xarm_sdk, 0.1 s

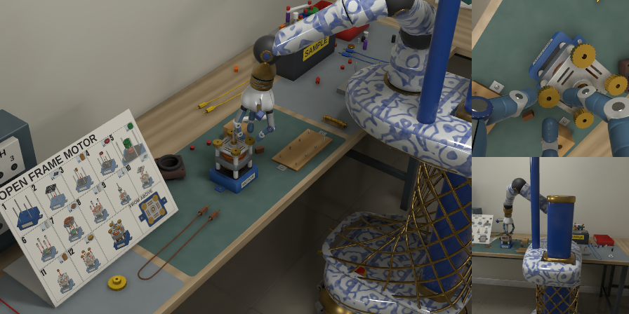R 289 475 152, 11 12 -99, 98 14 12, 31, tips 0 -24 146, 20 12 146, -21 12 146. Base. Camera -621 1702 1257, 49 -62 -61, -79 -62 0
arm.set_servo_cartesian([288.8, 475.0, 152.4, 172.9, -5.9, 99.0])
arm.set_gripper_position(187)
arm.move_thumb(0.0, -24.0, 146.2)
arm.move_index(19.8, 11.8, 146.2)
arm.move_middle(-21.0, 11.6, 146.2)
base.move(0.0, 0.0, 0.0)

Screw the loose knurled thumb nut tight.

arm.set_servo_cartesian([288.8, 475.2, 152.1, 171.4, -2.7, 122.1])
arm.set_gripper_position(186)
arm.move_thumb(0.0, -23.7, 146.2)
arm.move_index(20.6, 11.3, 146.7)
arm.move_middle(-20.2, 11.4, 146.9)
base.move(0.0, 0.1, 0.0)
